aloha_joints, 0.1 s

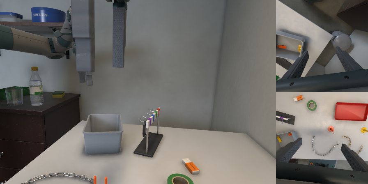R joints 101 -5 -80 57 -86 103 -117, 665 113 1097, 0 0 -100, 0 -100 0, 128. L joints 27 81 -8 128 89 -109 86, 411 496 999, 7 6 -100, -73 69 -1, 88. Torso joints 678. Camera 789 -178 1108, -21 96 -19, 97 22 4
[0.467, 1.407, -0.143, 2.232, 1.557, -1.907, 1.505, 0.69, 1.758, -0.094, -1.393, 0.986, -1.503, 1.804, -2.036, 1.00, 0.678]

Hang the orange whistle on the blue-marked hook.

[0.690, 1.266, -0.328, 2.220, 1.482, -2.045, 1.690, 0.37, 1.787, -0.038, -1.418, 1.039, -1.455, 1.801, -2.035, 1.00, 0.679]
